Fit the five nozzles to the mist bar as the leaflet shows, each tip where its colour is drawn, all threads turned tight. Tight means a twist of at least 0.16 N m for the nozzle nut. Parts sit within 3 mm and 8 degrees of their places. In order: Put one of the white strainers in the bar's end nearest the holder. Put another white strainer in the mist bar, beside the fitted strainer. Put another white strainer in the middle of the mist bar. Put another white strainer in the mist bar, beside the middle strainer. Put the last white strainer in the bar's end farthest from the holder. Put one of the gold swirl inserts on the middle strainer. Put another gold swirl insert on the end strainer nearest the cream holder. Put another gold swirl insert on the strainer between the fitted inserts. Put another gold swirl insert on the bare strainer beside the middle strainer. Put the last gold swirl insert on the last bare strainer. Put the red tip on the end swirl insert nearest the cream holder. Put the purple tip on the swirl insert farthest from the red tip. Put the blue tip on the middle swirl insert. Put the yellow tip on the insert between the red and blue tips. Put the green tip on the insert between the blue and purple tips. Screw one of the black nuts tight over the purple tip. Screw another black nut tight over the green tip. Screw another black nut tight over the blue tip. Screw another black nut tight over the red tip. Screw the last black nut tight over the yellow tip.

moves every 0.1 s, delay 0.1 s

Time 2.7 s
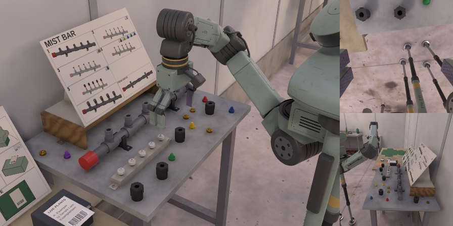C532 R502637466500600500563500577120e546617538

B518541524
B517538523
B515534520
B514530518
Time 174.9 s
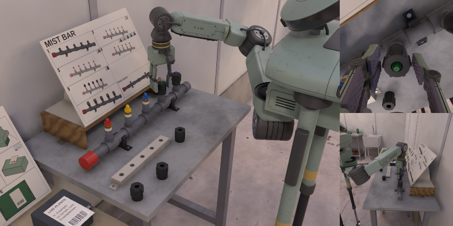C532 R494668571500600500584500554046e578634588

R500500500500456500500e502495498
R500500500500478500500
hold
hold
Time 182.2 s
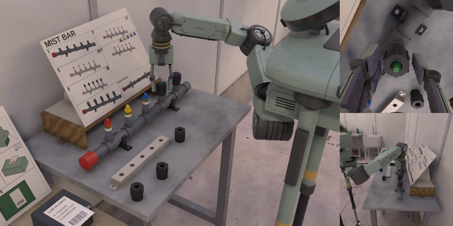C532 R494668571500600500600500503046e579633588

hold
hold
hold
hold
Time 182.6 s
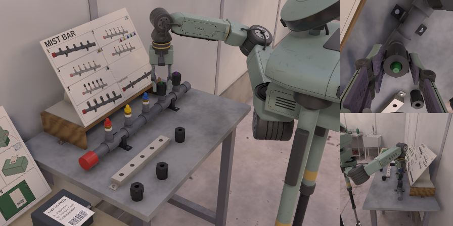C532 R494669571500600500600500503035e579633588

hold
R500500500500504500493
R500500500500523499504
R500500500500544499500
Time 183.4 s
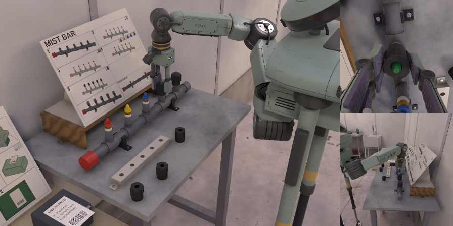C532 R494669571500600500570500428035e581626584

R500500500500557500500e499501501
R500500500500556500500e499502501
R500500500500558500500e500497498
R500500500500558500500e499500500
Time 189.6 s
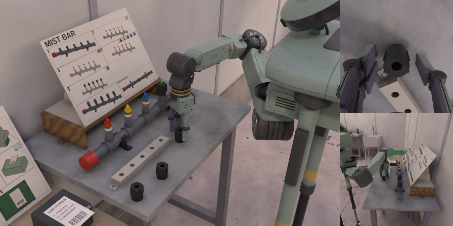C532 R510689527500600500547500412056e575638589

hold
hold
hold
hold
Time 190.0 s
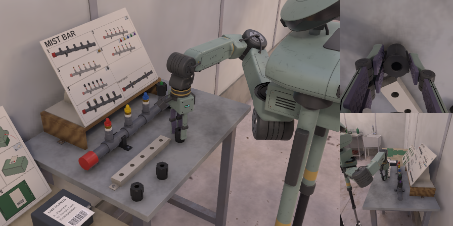C532 R510689526500600500547500412035e575638589

hold
R500498500500498500490
R499485501500487500500
R498470501500473500500
R496459503500458500500e490496498
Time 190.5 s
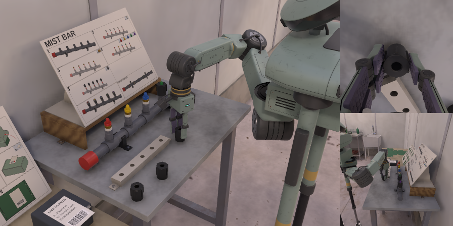C532 R510687527500600500553500415035e574638589

R493456505500448500500e490489495
R488455509500443499500e490485494
R484458512501442500500e489483492
R479463516501443500500e481493495
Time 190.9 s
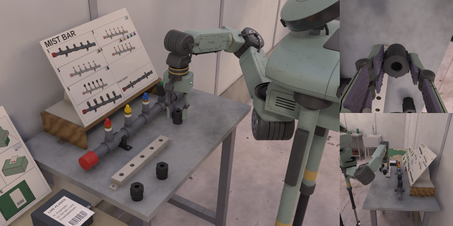C532 R507670529500600500595500468035e571635588

R476468519500445500500e477500497
R471474522500445500500e474502496
R469480524501446500500e477500495
R467484526501445501500e481494493
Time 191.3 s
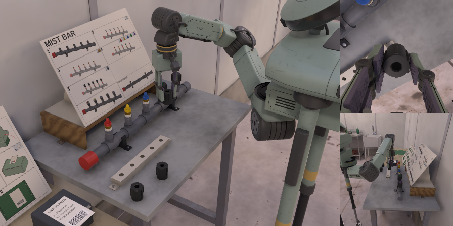C532 R498656536500600499589500546035e562634586

R465486527501444501500e486487491
R468495525501447501500e492486492
R475506520501454501500e498487494
R485508512501471501500e502490496
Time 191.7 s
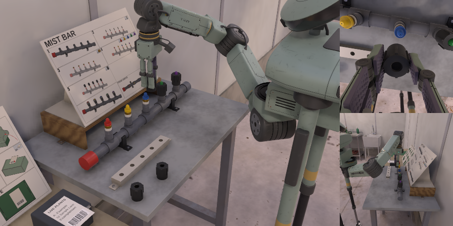C532 R484651547501600499531500595035e556630583

Re502495498
R499501501500498501500
hold
hold
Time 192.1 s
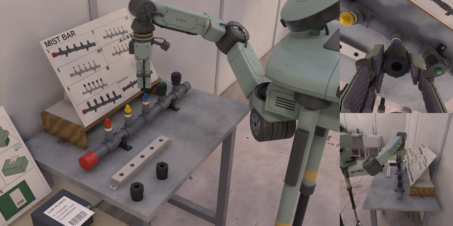C532 R480653550500600500505500600035e556628582

R500507500
R500515500
R499521500
R499522500
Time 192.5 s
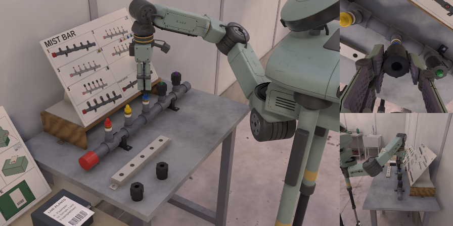C532 R480656550500600500505500600035e557630583

R500520500
R500518500
R500514500
R500511500
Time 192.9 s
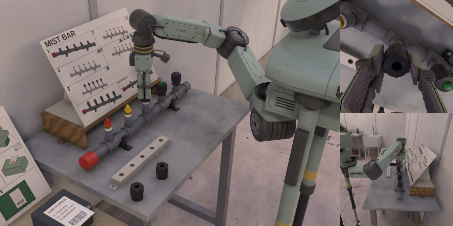C532 R480664550500600500505500600035e557634585

R500506500
R500503500500501500500
R500503500500517500500e504492498
R500503500500538500500
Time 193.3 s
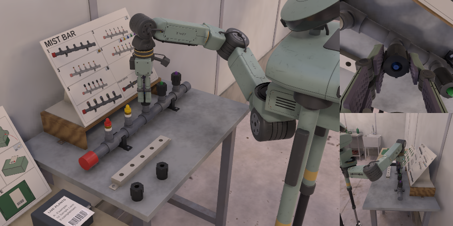C532 R480667550500600500506500600035e557635585

R500503500500551500500
R500503500499554500500
R500503500500554500500
R500503500500555500500e505490496
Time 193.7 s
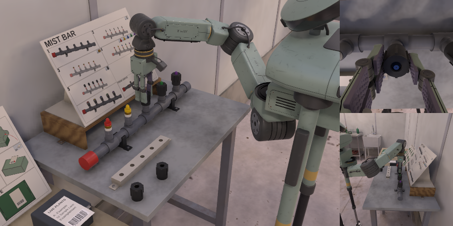C532 R480667550500600500564500577035e561628583

R500502500500555500500e503493497
R500502500500556500500e500500500
R500502500500555500500e500502501
R500502500500555500500e499502501
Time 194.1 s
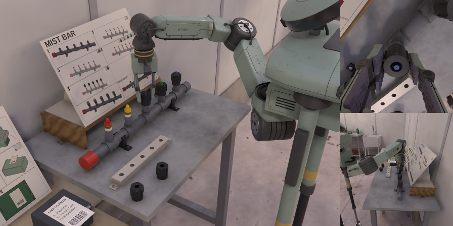C532 R480667550500600500600500510035e562625582

R500502500500555500500e501499500
R500502500499555500500e501499500
R500502500500556500500e499503501
R500502500500556500500e500500500
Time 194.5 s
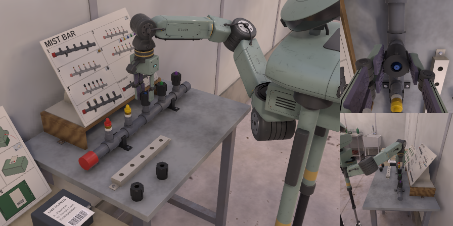C532 R480667550500600500578500437035e562625582

R500502500499555500500e500502501
R500502500500555500500e501497499
R500502500500554499500e499500500
R500502500500555500500e500499499
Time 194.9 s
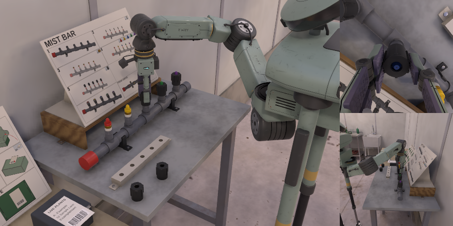C532 R480667550500600500501500400035e562625582

R500502500500555500500e499503501
R500502500499554500500e500498499
R500502500500554500500e499500500
R500502500500555500500e499502501
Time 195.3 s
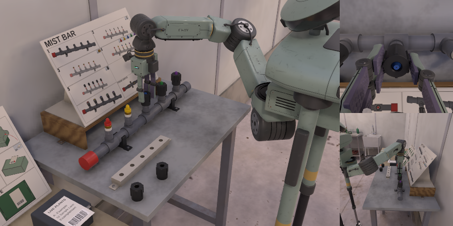C532 R480667550500600500437500422035e563625582

R500502500499556500500e499503501
R500502500499555500500e500500500
R500502500500555500500e500500500
R500502500500555500500e499503501
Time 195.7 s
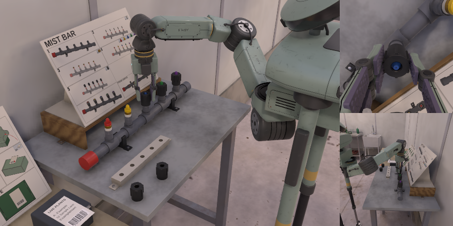C532 R480667550500600500401500489035e562625582

R500502500499555500500e500500500
R500502500499553500500
R500501500500538500500
hold
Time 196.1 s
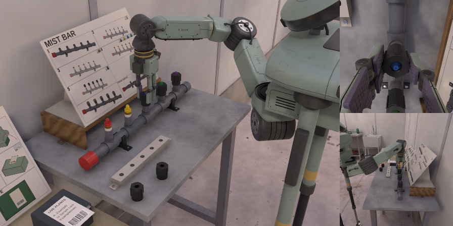C532 R480667550500600500421500561035e563623581

hold
R500501500
R500501500500501500511
hold
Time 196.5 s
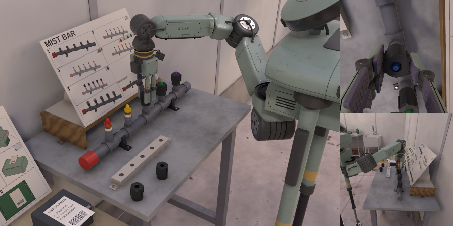C532 R480667550500600500431500572035e564621581

hold
hold
R500500500500498500500
R500500500500482500500e496511505
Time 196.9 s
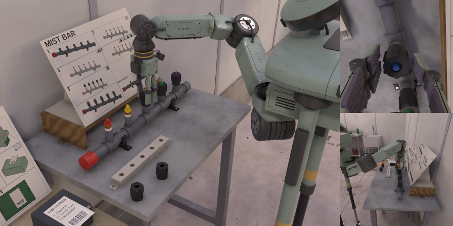C532 R480668550500600500431500573046e564621581

R500500500500461500500
R500500500500448500500
R500500500500443500500
R500500500500443500500
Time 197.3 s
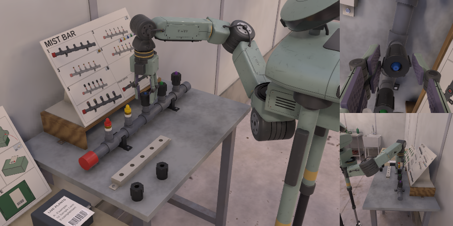C532 R480667550500600500403500524046e562627583

R500501500500445500500
R500500500500444500500e496508502
R500501501500443500500e499501500
R500500500500444500500e500498499
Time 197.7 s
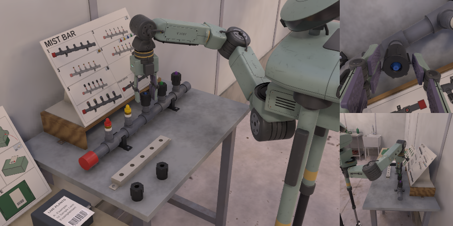C532 R480668550500600500415500447046e559634585

R500500500500444500500e500500500
R500500500500445500500e500499500
R500500500500444500500e500500500
R500500500500444500500e501500500
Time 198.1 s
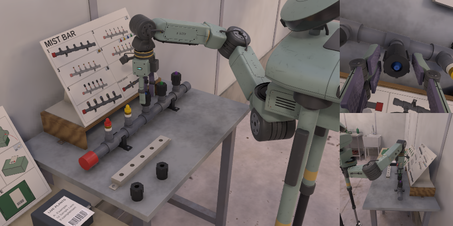C532 R480668550501600500480500402046e559634585

R500500500500445500500e500501500
R500500500500444500500e501499500
R500500500500444500500e501500501
R500500500500444500500e501501501
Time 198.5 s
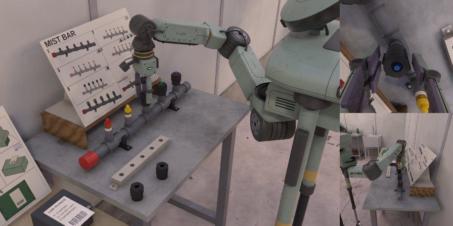C532 R480668550501600500557500418046e558634585

R500500500499445500500e500501500
R500500500499445500500e501500500
R500500500500444500500e501499500
R500500500500445501500e501499500
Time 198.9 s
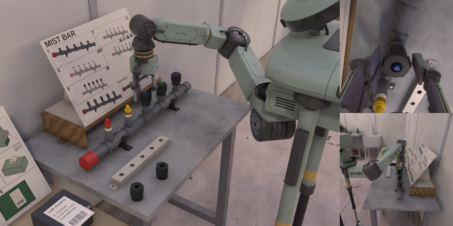C532 R480668550500600500600500494046e559634585

R500500500500445500500e500500500
R500500500500445500500e500500500
R500500500500444500500e500500500
R500500500500444500500e500500500
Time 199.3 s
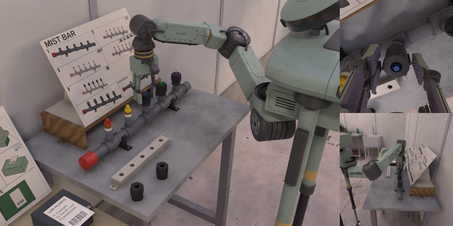C532 R480668550500600500581500559046e559634585

R500500500500444500500e499503501
R500500500500463500500e500500500
R500500500500484500500
hold
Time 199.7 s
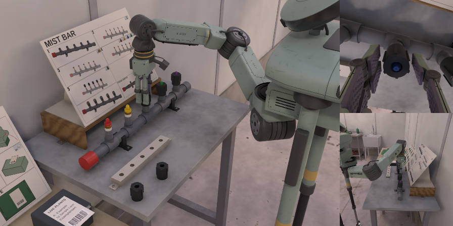C532 R480668550500600500529500596046e558634585

R500500500500500500500
R500500500500500500484
hold
hold
hold
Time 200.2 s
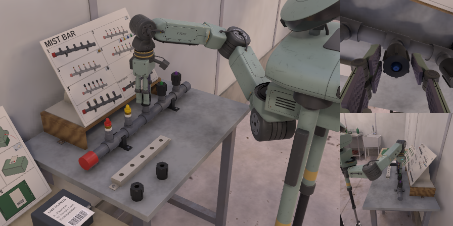C532 R480668550500600500528500596041e558634585

hold
hold
R500500500500502500493
R500500500500518500504
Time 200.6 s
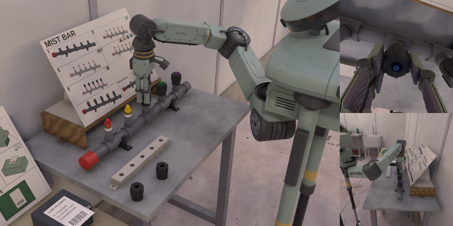C532 R480668550500600500528500596035e558634585

R500501500500539500500
R500501500500552500500
R500501500500556500500e510477492
R499501500500556500500e506486495
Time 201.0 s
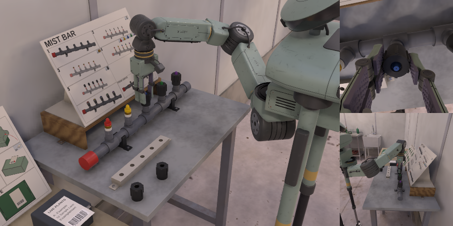C532 R480668550500600500575500566035e561629584

R500501500500556500500e503493497
R500501500500556500500e499503501
R500501500500556500500
R500501500500555500500e499500500
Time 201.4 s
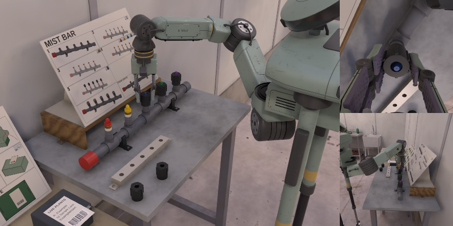C532 R480668550500600500600500492035e562626582

R500501500500557500500e499502501
R500501500500556500500e498503501
R500501500500555500500e500499499
R500501500500555500500e500499499
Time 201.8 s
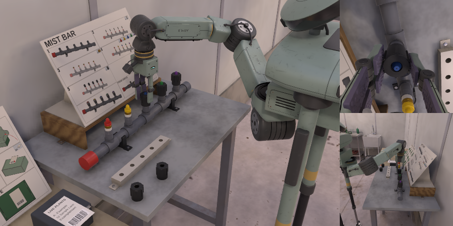C532 R480668550500600500564500423035e562625582

R500501500500557500500e499502501
R500501500500557500500e499500500
R500501500500555499500e498503501
R500501500500557500500e500498499
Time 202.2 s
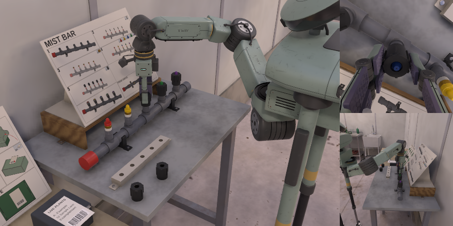C532 R480668550500600500489500401035e562625582

R500501500500557500500e500500500
R500501500500555500500e500500500
R500501500499555500500e499502501
R500501500499556500500e500500500
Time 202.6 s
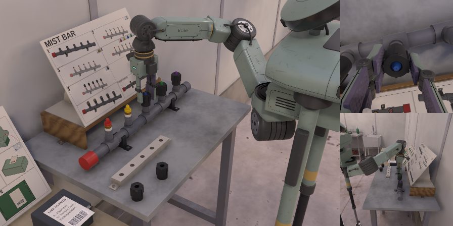C532 R480668550500600500420500439035e562625582

R500501500500556500500e500500500
R500501500500556500500e499503501
R500501500500556500500e500500500
R500501500500556500500
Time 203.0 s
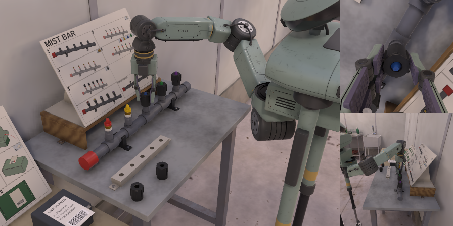C532 R480668550500600500401500515035e562626583

R500501500500555500500e502494497
R499501500500539500500
hold
R499501500500504500500
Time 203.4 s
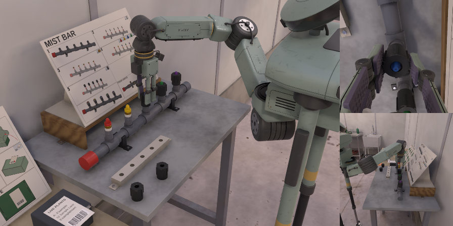C532 R480668550500600500429500571035e563623581

hold
hold
R500500500500499500511
hold
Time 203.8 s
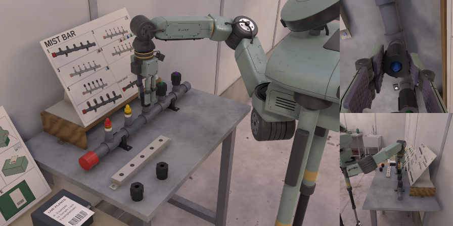C532 R480668550500600500430500572035e563623581

hold
hold
R499500500500499500500
R499500500500482500500e495511505
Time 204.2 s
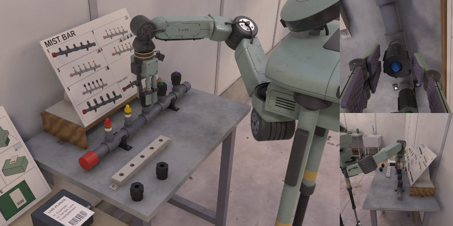C532 R480668550500600500430500571046e563623581

R500500500500461500500
R500501500500447500500
R500501500500445500500
R500500499500444500500
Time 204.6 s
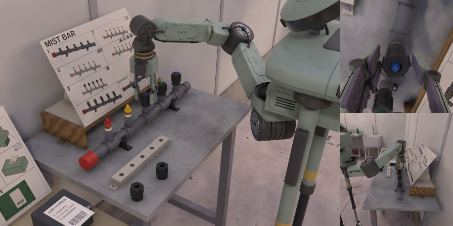C532 R480668550500600500403500523046e561629584

R500500500500444500500e496509503
R500500500500443500500e497505501
R500500500500444500500e501498499
R500500500500444500500
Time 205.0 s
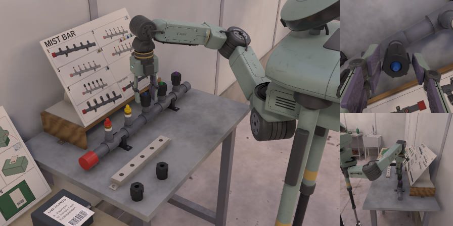C532 R480668550500600500417500445046e559634585

R500500500500445500500e501498500
R500500500500443500500e500499500
R500500500500444500500e502496499
R500500500500443500500e500503501
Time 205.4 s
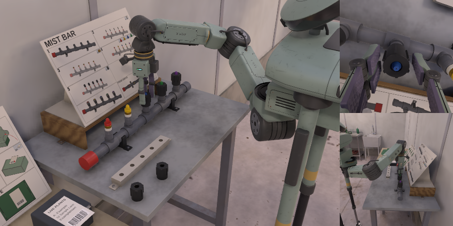C532 R480668550500600500481500402046e559634585

R500500500500444500500e501499500
R500500500500445500500e500502501
R500500500500444500500e502498500
R500500500500443500500e500502501
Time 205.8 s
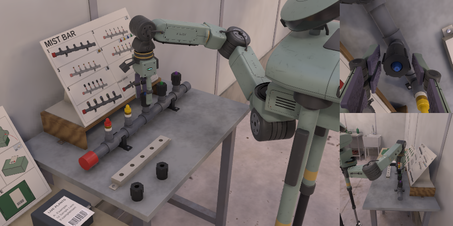C532 R480668550500600500557500418046e558634585

R500500500500443500500e502499500
R500500500499444500500e500501500
R500500500500444500500e502497499
R500500500500445500500e499503501
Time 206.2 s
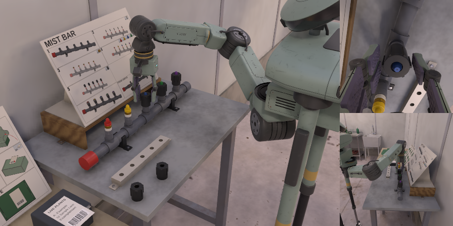C532 R480668550500600500599500486046e559634585

R500500500500445500500e501498500
R500500500500443500500
R500500500500444500500e500500500
R500501500500444500500e500501500
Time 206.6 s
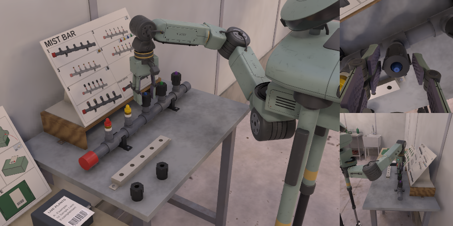C532 R480668550500600500579500561046e558634585

R500500500500445500500e502496499
R500500500500463500500e502496499
R500500500500483500500
R500500500
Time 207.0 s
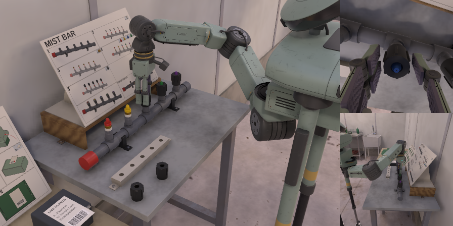C532 R480668550500600500527500596046e559634585

hold
R500500500500500500484
hold
hold
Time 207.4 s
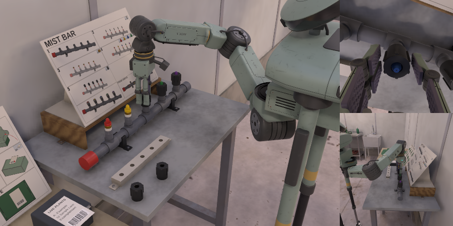C532 R480668550500600500526500597041e559633585

hold
hold
hold
R500500500500502500493
R500500500500519500504
